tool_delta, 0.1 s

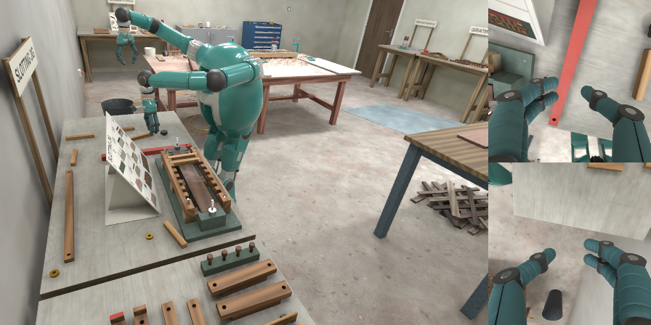R -618 399 1704, 1 100 0, -78 0 -63, 38, tips 0 -28 145, 12 27 147, -12 27 147. L -387 597 1263, 2 100 -3, -60 4 80, 30, tips 0 24 145, 12 -23 146, -12 -23 146. Base. Camera 721, 4 51 86, 100 -8 0

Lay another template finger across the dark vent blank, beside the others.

R500500500500500500500t500500500i500500500m500500500 L499554515499500495501t500500500i500500500m500500500 B500500500
